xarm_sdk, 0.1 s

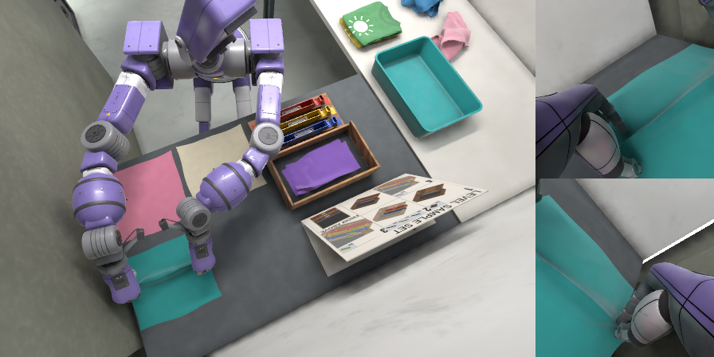R 800 -235 45, 10 -24 -97, 93 36 0, 0, tips 14 37 125, 17 50 125, 7 45 63, -10 43 55. L 735 -53 15, 2 -14 -99, -97 -22 1, 25, tips 15 -19 125, 15 -75 126, 6 -43 74, -10 -40 66. Base. Camera 780 122 933, -31 6 -95, 6 100 4
right.set_servo_cartesian([799.7, -235.0, 45.2, 179.8, 14.8, 111.0])
right.set_gripper_position(0)
right.move_thumb(13.6, 37.0, 124.5)
right.move_index(16.8, 50.4, 125.2)
right.move_middle(6.5, 44.8, 62.8)
right.move_ring(-10.2, 43.2, 55.4)
left.set_servo_cartesian([735.0, -52.5, 15.5, 179.5, -8.0, -77.0])
left.set_gripper_position(222)
left.move_thumb(15.3, -19.3, 125.1)
left.move_index(15.2, -75.4, 125.9)
left.move_middle(6.4, -43.4, 74.3)
left.move_ring(-9.9, -40.2, 66.0)
base.move(0.0, 0.0, 0.0)

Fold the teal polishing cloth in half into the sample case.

right.set_servo_cartesian([800.0, -235.0, 44.9, 179.8, 14.8, 111.0])
right.move_thumb(17.6, 61.1, 115.0)
right.move_index(21.6, 27.2, 113.4)
right.move_middle(6.5, 44.6, 63.4)
right.move_ring(-10.2, 43.0, 55.5)
left.set_servo_cartesian([734.8, -52.5, 13.3, 179.3, -7.9, -77.0])
left.set_gripper_position(55)
left.move_thumb(15.3, -25.9, 124.0)
left.move_index(15.2, -68.5, 124.9)
left.move_middle(6.4, -43.2, 74.3)
left.move_ring(-9.9, -40.2, 66.1)
base.move(0.1, 0.0, 0.0)
